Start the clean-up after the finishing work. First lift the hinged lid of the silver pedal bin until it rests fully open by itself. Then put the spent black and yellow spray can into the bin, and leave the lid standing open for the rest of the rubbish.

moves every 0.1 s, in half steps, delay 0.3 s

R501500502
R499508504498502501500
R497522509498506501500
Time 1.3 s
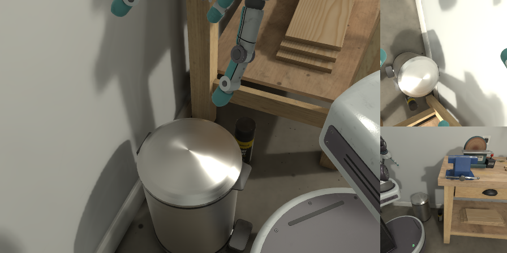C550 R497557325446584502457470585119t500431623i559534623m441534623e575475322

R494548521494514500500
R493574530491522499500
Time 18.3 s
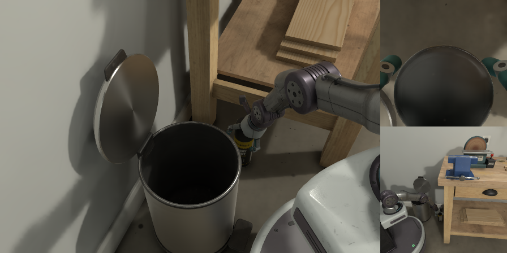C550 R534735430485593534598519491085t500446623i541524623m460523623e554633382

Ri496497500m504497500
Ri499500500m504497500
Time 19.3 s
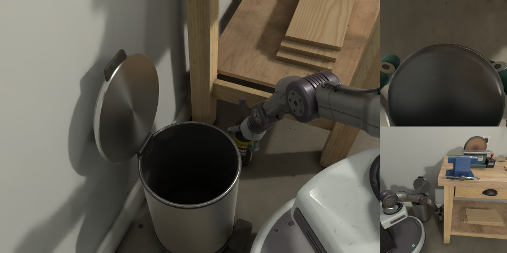C550 R534737430485593535598519491074t500445623i538522623m471517623e555637380

Rt500521499i479488496m518490493
Rt500526496i470483490m527484486
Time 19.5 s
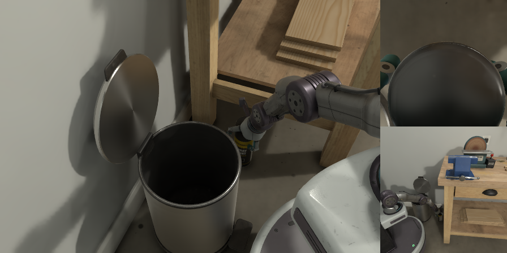C550 R534737430485593535598519491074t500445623i538522623m472516623e555637380

Rt500522496i471483490m526485487
R500496500
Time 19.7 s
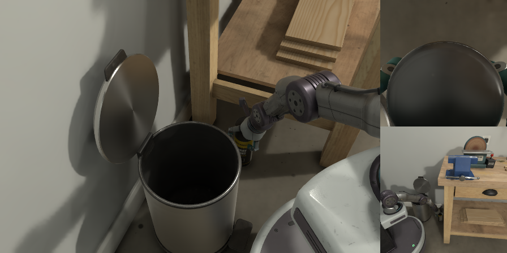C550 R534737430485593535598519491065t500454623i536521623m473515623e555637380

R500482500m524486488
R501460502
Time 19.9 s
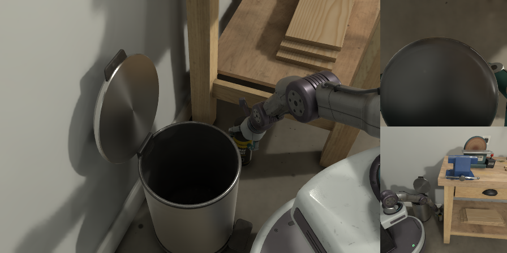C550 R534737430485593535598519491059t500457623i534520623m476514622e555637380

R499428503
R499400498
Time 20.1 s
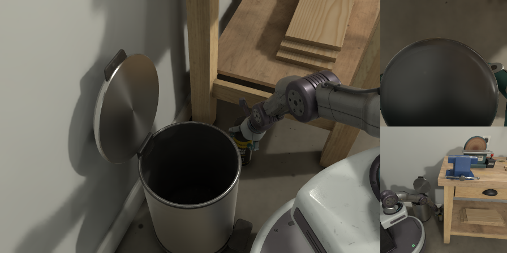C550 R534737430485593534598519491059t500458623i534520623m476514622e555637380

R499384496
R498380494
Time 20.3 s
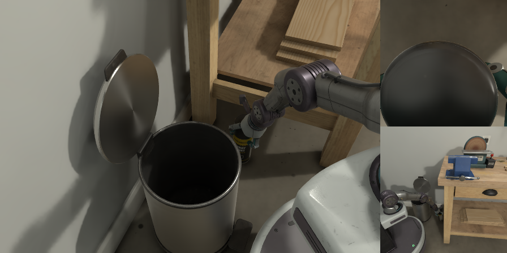C550 R534732430485593535598519491058t500458623i534520623m477513622e554632383

R496380495500498500500
R496378495
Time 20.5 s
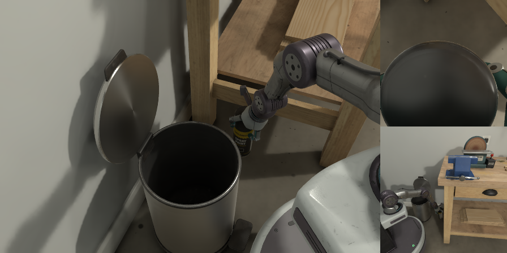C550 R534721430485593535598519491058t500458623i534520623m477513622e552620387

R496378495500498500500
R496378493
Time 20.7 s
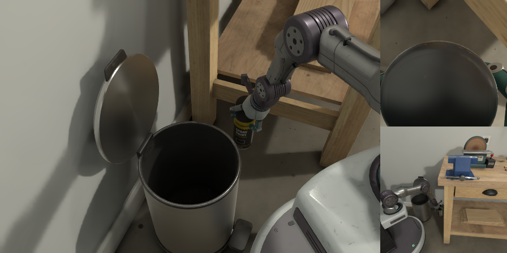C550 R533709430485593535598519491058t500458623i534520623m477513622e551606389

R496380493498498501500
R496380493
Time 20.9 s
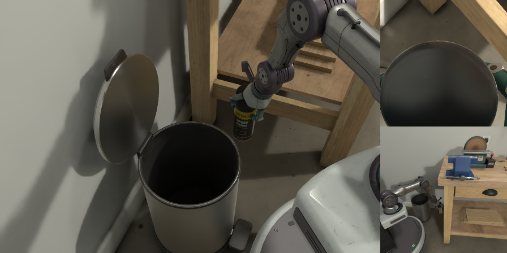C550 R533697429485593535598519492058t500458623i534520623m477513622e550594389

R495380491500496500500
R492380488500496500500i472483489m523488489
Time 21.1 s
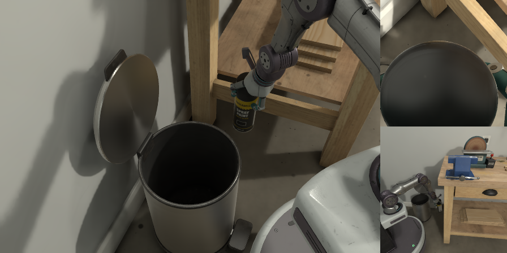C550 R532685428485593535598519493058t500458623i534520623m477513622e551582388

R483384480500494500500
R473390469500490500500
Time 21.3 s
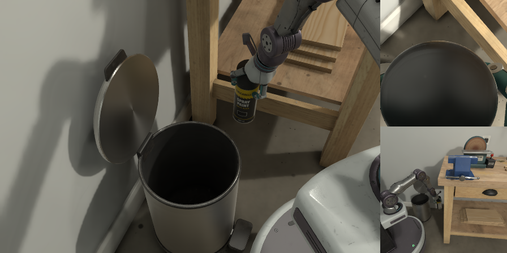C550 R532673428485593534598519493058t500458623i534520623m477513622e552572385

R456404451500484500500
R442424435498478501500
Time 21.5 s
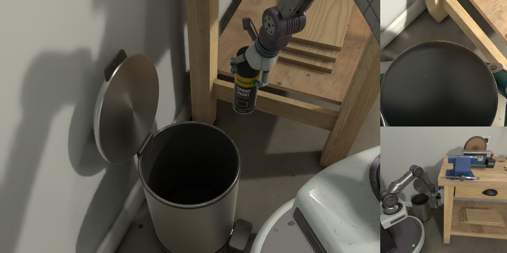C550 R531661426484593534598519495058t500458623i534520623m477513622e553562380

R432450424497474499500
R425470415498472501500i472482489m523488489
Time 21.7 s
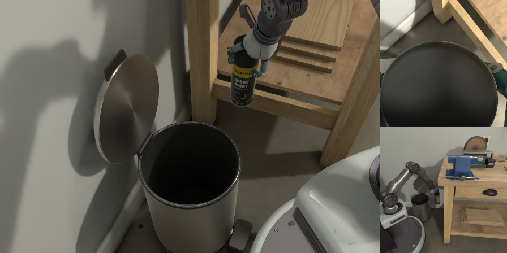C550 R528651423483593533598519499058t500458623i534520623m477513622e554554374

R420488411500470500500i472482489m523488489
R419498409500468500500i472482489m523488489
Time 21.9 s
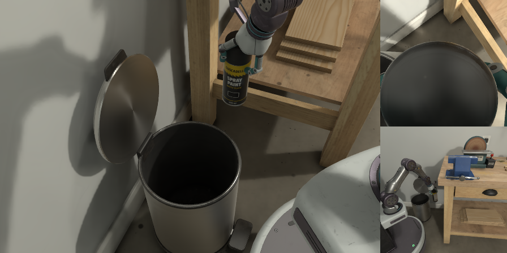C550 R521644416480593531598518507058t500458623i534520623m477513622e553548368

R419502409500468500500i472482489m523488489
R419502409498468501500i472482489m523488489
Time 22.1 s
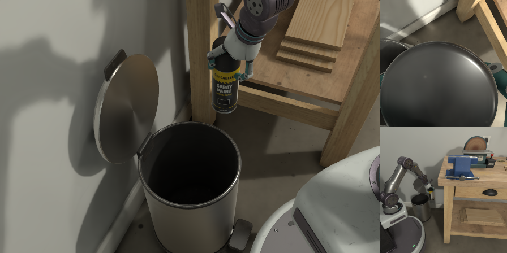C550 R514642407478593529597518517058t500458623i534520623m477513622e550545363

R420502413498470501500i472482489m523488489
R427502419500472500500i472482489m523488489
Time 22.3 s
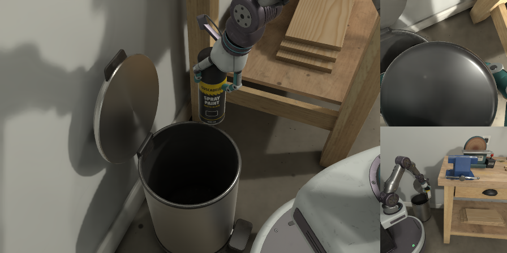C550 R506642398475593526594518528058t500458623i534520623m477513622e547544358

R445500436500478500500i472482489m523488489
R461498454500484500500i472482489m523488489
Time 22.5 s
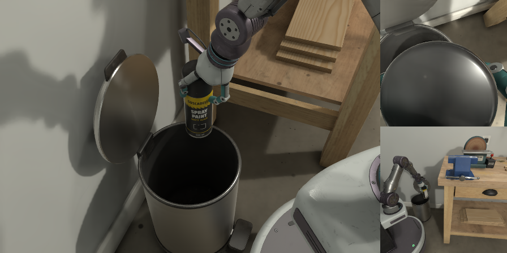C550 R498643389472593523591518538058t500458623i534520623m477513622e543544355

R479498475i472482489m522488489
Ri472482489m522488489
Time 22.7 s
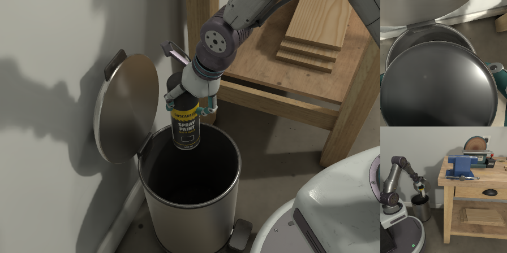C550 R491643382471593520587518546058t500458623i534520623m477513622e539545351

Ri473482489m522488489
Ri473482489m523489489
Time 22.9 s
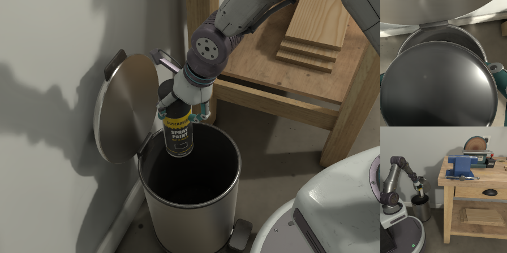C550 R488643378470594519585517550058t500458623i534520623m477513622e537545349

R502500499i473481489m523489489
R502512499i473481489m522489490
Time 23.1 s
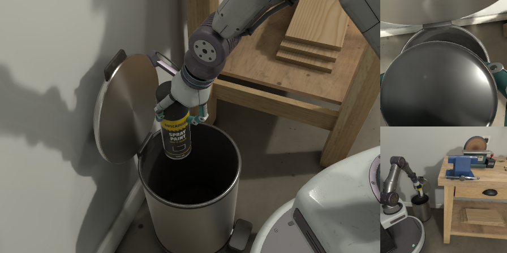C550 R488644377470594518585518550058t500458623i534520623m477513622e536545348

R501530502500500500500i473481489m522489490
R499556503499500498500i473481489m523489490
R497578503i473481489m523489489
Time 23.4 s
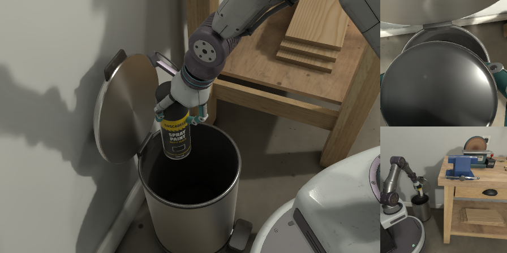C550 R488644377470594518585518550058t500458623i534520623m477513622e536545348

R497594503497500499500i473481489m523489489
R499600503497500499500i473481489m523489489
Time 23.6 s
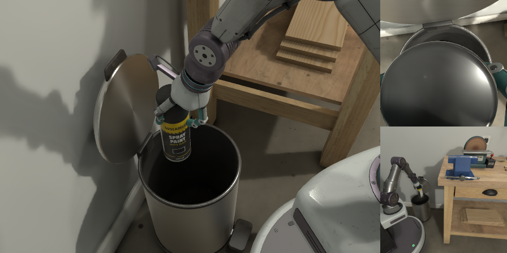C550 R488647377470594518585517550058t500458623i534520623m477513622e535547349

R501604502499500498500i473481489m523489489
R501604502i473481489m523489489
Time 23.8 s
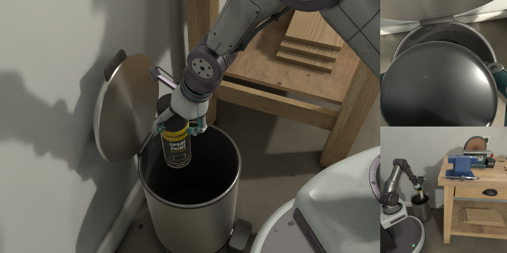C550 R487655378471594518585517550058t500458623i534520623m477513622e531553352

R501604502500500500500i473481489m523489489
R501602502i473481489m523489490
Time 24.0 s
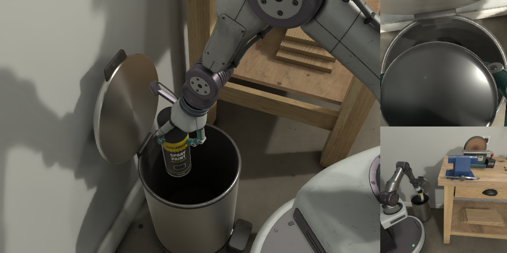C550 R487666378472594517585516550058t500458623i534520623m477513622e526561354

R502602499i473481489m523489490
R502604499i473481489m523489490
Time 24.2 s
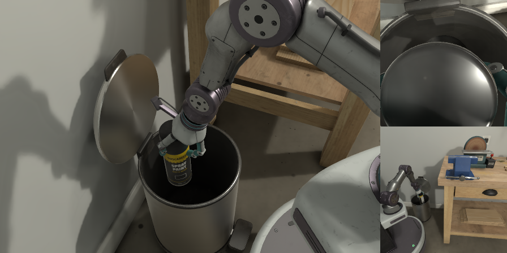C550 R487677378472595517585516550058t500458623i534520623m477513622e522570357

R502604499i473480489m523489489
R503602501i473480489m523489489
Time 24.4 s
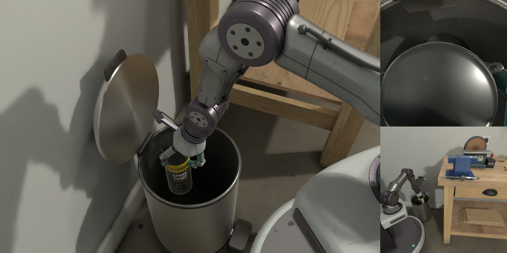C550 R486688378473595516585516550058t500458623i534520623m477513622e519580359

R501600502i473480489m522489489
R501594502i473480489m522489489
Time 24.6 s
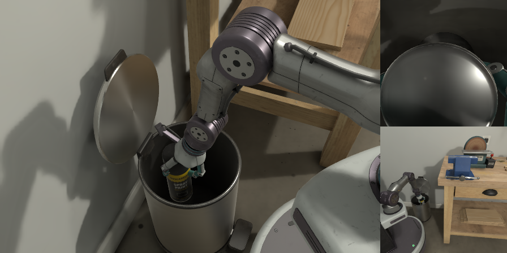C550 R486699378473595516585516550058t500458623i534520623m477513622e517590360

R502576499i473480489m522489489
R502554499i473480489m522489490
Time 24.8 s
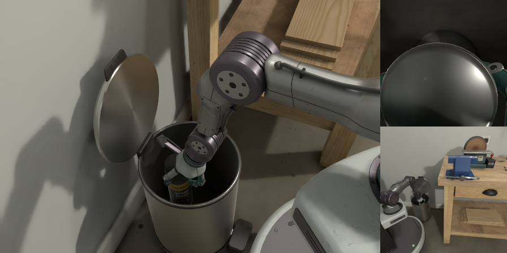C550 R487711378473595516585516550058t500458623i534520623m477513622e517601360

R501534502i473480489m522489490
R501522502i473480489m522490490
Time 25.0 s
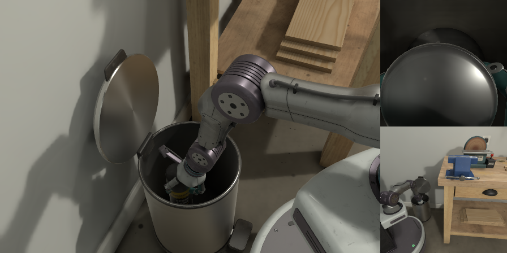C550 R487721378473595516585516550058t500458623i534520623m477513622e518612359

Ri473480489m522490490
R502500499i473480489m522490490
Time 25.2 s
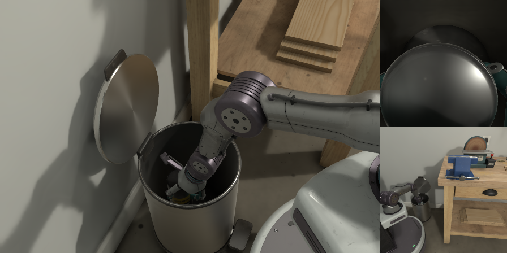C550 R487728378473595516585516550058t500458623i534520623m477513622e519619358

Ri473480489m522490490
Ri473480488m522490490
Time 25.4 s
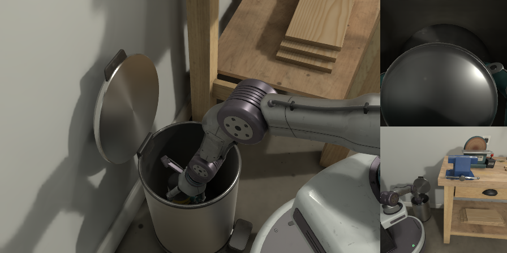C550 R487730378473595517585516550058t500458623i534520623m477513622e520622358

R501502502t500516498i478485493m517492493
R501498502t500505500i492494499m506497499
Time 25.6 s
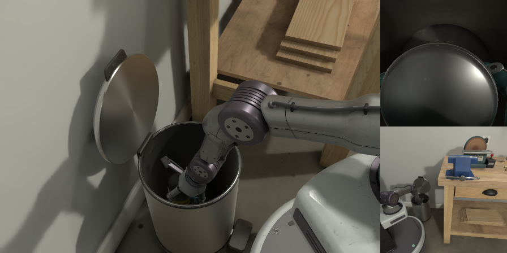C550 R487731378472595517585516550058t500458623i534520623m477513622e520623358

R500494500t500499500i501500500m499500500
R500488500t500497500i503501500m497502500
R501478502500500500500t500495500i504502500m496502500
R503458501t500483500i514508500m476514500
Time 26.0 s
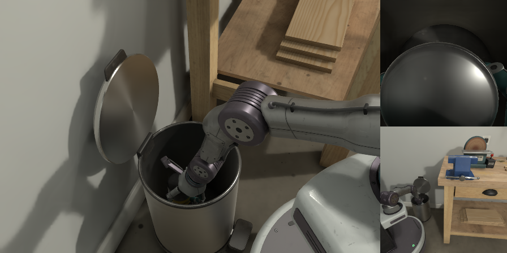C550 R487731378472595517585516550059t500457623i534520623m477513622e520623358

R503436501t500486500i517510499
R502414499t500493500i515509499
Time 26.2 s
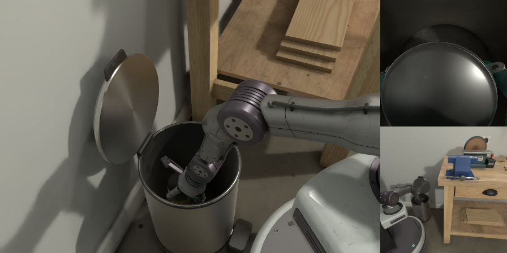C550 R486730378472595517585516550063t500456623i536521623m475514623e520622358

R502400499i504502499
R502392499t500502500i498499500
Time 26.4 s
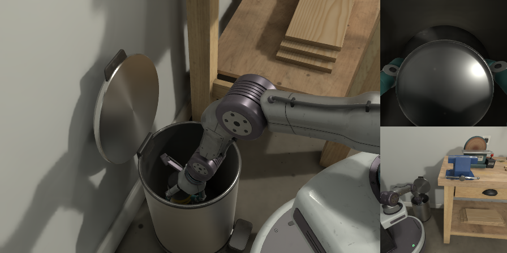C550 R487726378472595517585516550073t500450623i540523623m470517623e519618359

R503390501i496497500
R506390498500500500500
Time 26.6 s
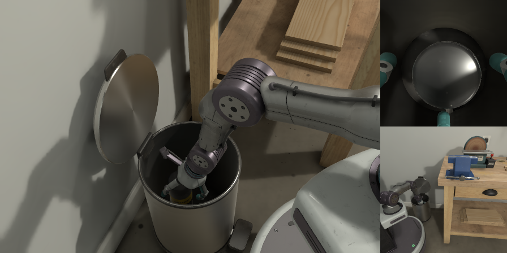C550 R487718378472595517585516550100t500442623i552530623m455526623e517609360

R509392497501500502500
R513392494501500504500
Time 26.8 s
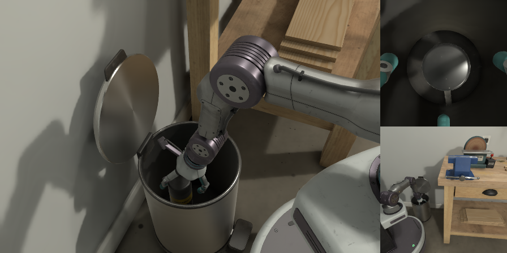C550 R487707378472595517585516550101t500443623i552530623m452528623e517597360

R516392492504500505500
R520394489504500505500
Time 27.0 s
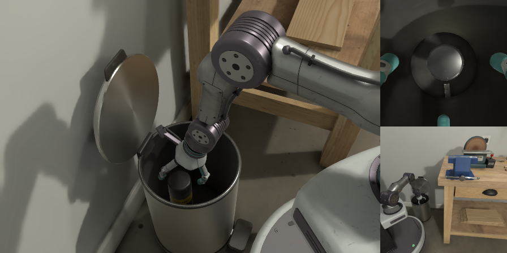C550 R487696378472594517585516550099t500444623i550529623m452528623e518586359

R523396488504500507500
R521402489504500507500
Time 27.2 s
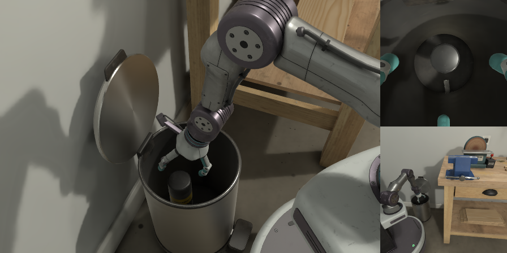C550 R488684377471594518585517550099t500444623i549528623m452528623e520576358

R520412491504500505500
R515434495501500504500
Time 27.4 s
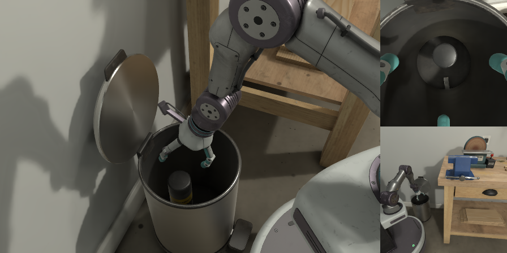C550 R490673376469593519584518550099t500444623i549528623m452528623e524565356

R509456497
R506478498501500502500
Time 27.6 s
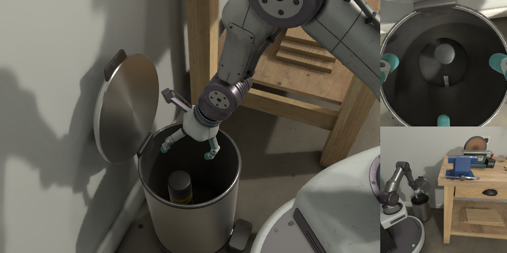C550 R492663375466592521584520551099t500444623i549528623m452528623e528556353

hold
hold
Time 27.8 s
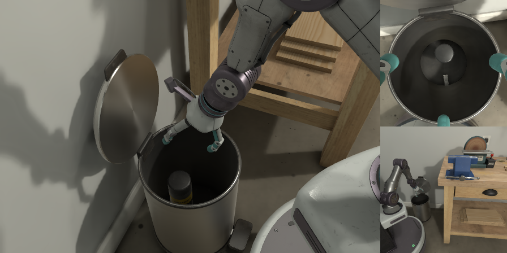C550 R493655374465591521584521551099t500444623i549528623m452528623e533550351

hold
hold
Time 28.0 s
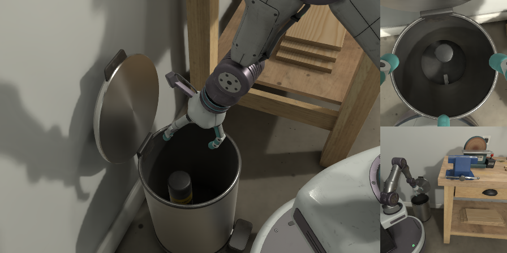C550 R494653374464591522584521551099t500444623i549528623m452528623e534548350

hold
hold
R503500503
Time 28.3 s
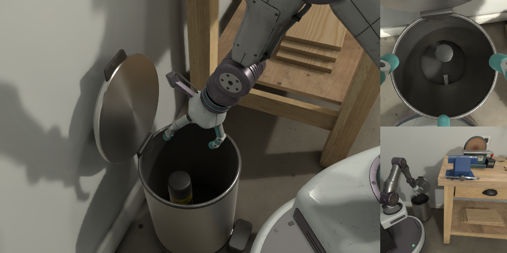C550 R494653374464591522583521551099t500444623i549528623m452528623e534548350

hold
hold
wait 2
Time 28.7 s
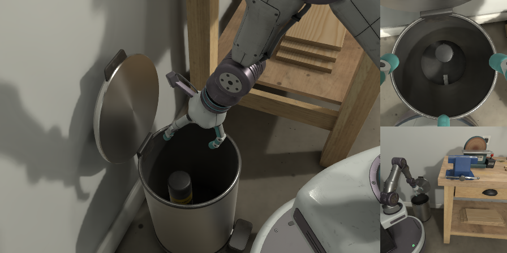C550 R494653374464591522584521551099t500444623i549528623m452528623e534548350

hold
hold
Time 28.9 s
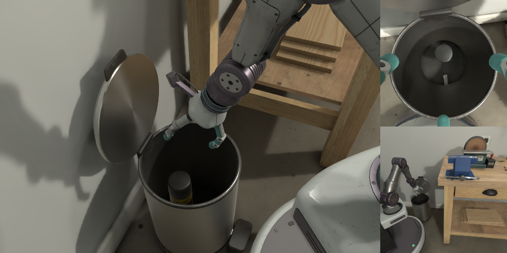C550 R494653374464591522584521551099t500444623i549528623m452528623e534548350

hold
hold
